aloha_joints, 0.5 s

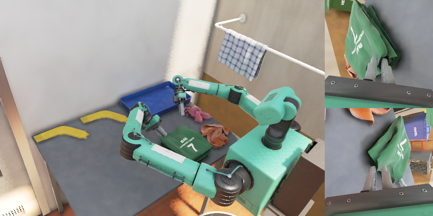R joints 82 23 -82 57 -52 110 -18, 628 -119 110, -66 38 -64, -56 32 76, 12. L joints 92 25 -107 71 -35 90 -19, 579 77 80, -65 -41 -64, 54 34 -77, 12. Torso joints 537. Base. Camera -153 866 1100, 55 -57 -61, -67 -74 9
[1.610, 0.435, -1.862, 1.241, -0.606, 1.575, -0.335, 0.11, 1.439, 0.401, -1.438, 1.000, -0.905, 1.918, -0.310, 0.11, 0.537, 0.000, 0.000, 0.000]

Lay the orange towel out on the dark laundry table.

[1.617, 0.416, -1.849, 1.105, -0.605, 1.683, -0.388, 0.11, 1.439, 0.401, -1.438, 1.002, -0.904, 1.918, -0.309, 0.11, 0.537, 0.000, 0.000, 0.000]
